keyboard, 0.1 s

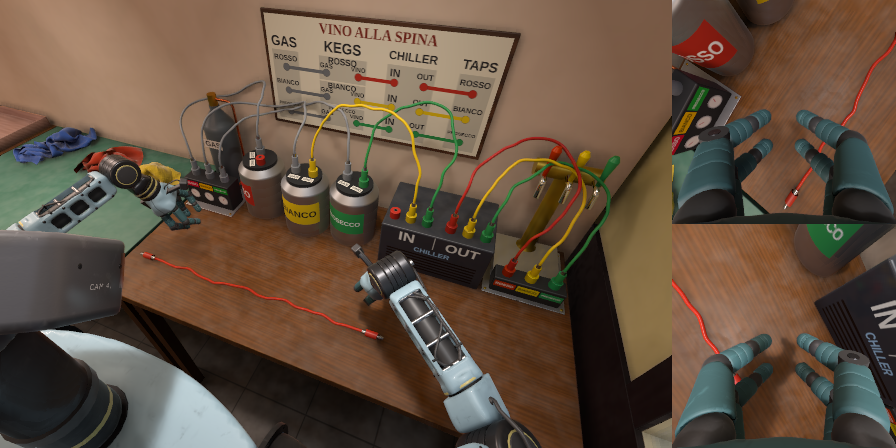R 91 683 492, -2 84 54, 76 -34 56, 25, tips 18 -20 131, 19 21 131, -19 21 131, -19 -21 131. L -406 652 692, 38 89 26, 18 21 -96, 25, tips 19 20 131, 19 -21 131, -19 -21 131, -19 21 131. Base. Camera 806, 0 70 71, 100 1 0

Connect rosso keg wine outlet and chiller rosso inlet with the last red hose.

R> a4 f9 s10 k4 q4 l1 L> a22 f14 s3 k1 e4 j4
